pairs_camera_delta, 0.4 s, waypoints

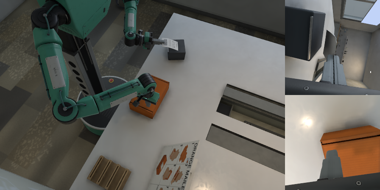R 33 51 1222, 6 51 86, -89 -37 28, 0. L 129 -336 1450, 99 7 9, 12 -50 -86, 0. Base. Camera 1218, -3 -51 -86

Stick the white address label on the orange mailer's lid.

R: position x=+1 y=+2 z=+0 | L: position x=-58 y=+117 z=-70 rotation rx=-0.1 ry=+6.2 rz=+8.7 grip=+1 | base forward=+0 left=+0 turn_left=+0.0
